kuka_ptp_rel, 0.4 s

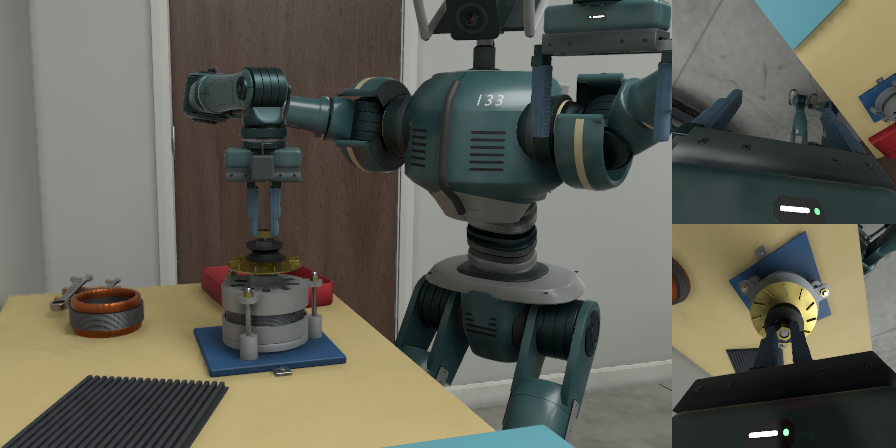R joints 102 43 -93 110 -80 92 -154, 418 -154 190, 0 0 -100, -67 74 0, 18. L joints 141 52 -122 84 -62 103 -154, 455 352 356, 0 0 -100, 0 -100 0, 110. Torso joints 359. Base. Camera 1206 612 381, -77 -61 -17, -62 78 1

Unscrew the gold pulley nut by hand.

R: PTP_REL {A1 -0.17, A2 0.02, A3 0.21, A4 0.02, A5 -0.12, A6 0.18, A7 -2.56}
R: GRIP(0.1)
L: PTP_REL {A1 0.02, A2 0.03, A3 0.00, A4 0.05, A5 0.00, A6 -0.01, A7 0.03}
